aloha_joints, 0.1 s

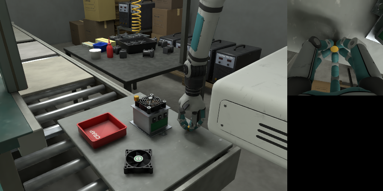R joints 28 68 96 0 16 11, 493 -231 24, 0 0 -100, 78 -62 0, 21, tips 0 -19 147, 17 -5 147, 10 14 147, -11 15 147, -19 -6 147. Torso joints 855. Base. Camera 28 452 566, 66 -60 -44, -68 -73 -1
[0.491, 1.195, 1.672, -0.001, 0.276, 0.184, 0.13, 0.000, -0.019, 0.147, 0.017, -0.005, 0.147, 0.010, 0.014, 0.147, -0.011, 0.015, 0.147, -0.019, -0.006, 0.147, 0.855, 0.000, 0.000, 0.000]

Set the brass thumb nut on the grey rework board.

[0.489, 1.143, 1.709, -0.001, 0.292, 0.220, 0.21, 0.000, -0.025, 0.147, 0.024, -0.008, 0.147, 0.015, 0.020, 0.146, -0.015, 0.020, 0.147, -0.025, -0.008, 0.147, 0.855, 0.000, 0.000, 0.000]
